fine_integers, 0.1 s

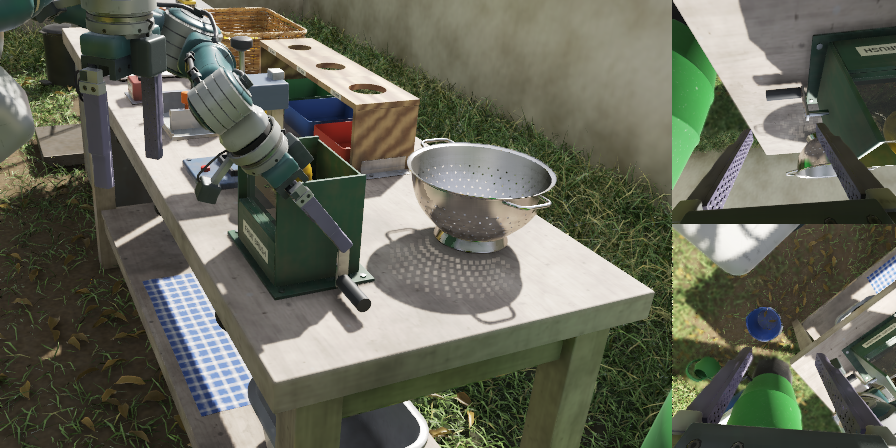R 290 56 267, 0 0 -100, 0 100 0, 80. L 444 256 135, 44 44 -78, -71 71 0, 80. Camera 733 -570 568, -29 85 -44, 94 34 6
28988,5639,26681,3,31416,2,8000,44411,25554,13486,-9581,23131,3342,8000

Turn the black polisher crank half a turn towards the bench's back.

done
